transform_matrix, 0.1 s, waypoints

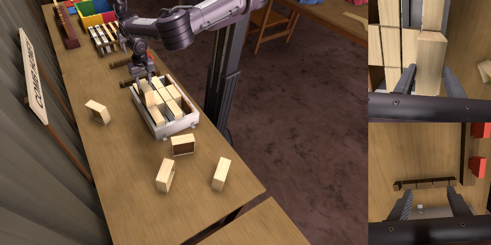R 290 -383 195, 0 0 -100, -99 11 0, 57. L 383 -43 226, 0 0 -100, 99 -11 0, 45. Base. Camera 683 703 908, -37 -51 -78, -82 58 1
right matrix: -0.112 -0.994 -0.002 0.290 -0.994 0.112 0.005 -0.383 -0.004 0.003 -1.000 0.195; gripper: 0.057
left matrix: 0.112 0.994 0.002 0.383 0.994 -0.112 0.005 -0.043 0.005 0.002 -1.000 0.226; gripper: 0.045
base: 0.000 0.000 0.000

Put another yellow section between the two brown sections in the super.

right matrix: -0.105 -0.994 0.001 0.291 -0.994 0.105 -0.001 -0.383 0.001 -0.002 -1.000 0.195
left matrix: 0.115 0.993 0.002 0.384 0.993 -0.115 -0.005 -0.043 -0.004 0.002 -1.000 0.198; gripper: 0.035
base: -0.001 0.000 0.000
